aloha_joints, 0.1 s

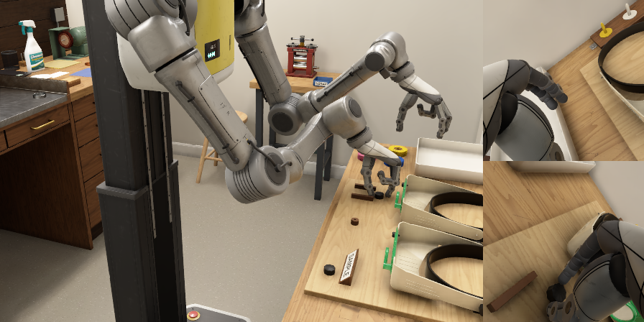R joints 33 -1 -71 87 -6 -85 58, 510 152 889, 6 -16 -99, 94 35 0, 14, tips 15 30 135, 16 72 136, 7 47 80, -11 43 71. L joints 16 13 -5 120 8 -97 14, 585 284 1024, 0 0 -100, -100 0 0, 85, tips 10 0 134, 26 -101 135, 7 -102 135, -11 -43 72. Torso joints 880. Base. Camera 571 -1009 1466, -33 85 -40, 93 36 0
[0.276, 0.223, -0.085, 2.100, 0.136, -1.702, 0.253, 0.82, 0.010, 0.000, 0.134, 0.026, -0.101, 0.135, 0.007, -0.102, 0.135, -0.011, -0.043, 0.072, 0.577, -0.017, -1.233, 1.520, -0.111, -1.480, 1.009, 0.13, 0.015, 0.030, 0.135, 0.016, 0.072, 0.136, 0.007, 0.047, 0.080, -0.011, 0.043, 0.071, 0.880, 0.000, 0.000, 0.000]

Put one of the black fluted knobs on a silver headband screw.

[0.277, 0.223, -0.085, 2.100, 0.136, -1.702, 0.253, 0.82, 0.011, -0.001, 0.134, 0.026, -0.101, 0.135, 0.007, -0.101, 0.135, -0.011, -0.043, 0.072, 0.577, -0.016, -1.234, 1.521, -0.109, -1.478, 1.008, 0.05, 0.016, 0.035, 0.135, 0.017, 0.064, 0.136, 0.007, 0.047, 0.081, -0.011, 0.043, 0.072, 0.880, 0.000, 0.000, 0.000]
